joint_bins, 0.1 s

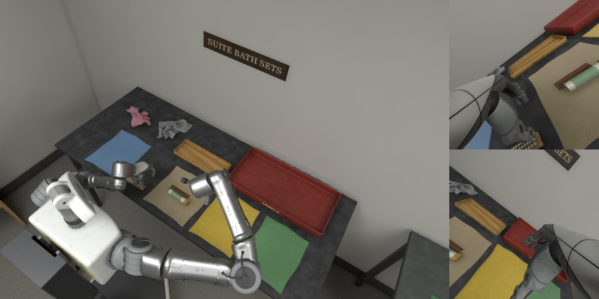R joints 59 87 -22 124 -96 91 -128, 479 -294 330, 0 0 -100, 100 0 0, 104, tips 9 -10 133, 25 112 135, 7 113 135, -11 113 131. L joints 29 32 -48 144 11 -114 66, 478 128 84, 4 -2 -100, -100 1 -4, 52, tips 13 -17 134, 26 -85 135, 7 -85 135, -11 -43 71. Torso joints 671. Base. Camera -98 -641 1433, 56 30 -77, 53 -84 6

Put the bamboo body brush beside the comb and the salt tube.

129 128 128 127 128 128 128 255 128 128 128 128 128 128 128 128 128 128 128 128 108 98 158 128 108 129 77 127 128 128 128 128 128 128 128 128 128 128 128 128 127 128 128 128
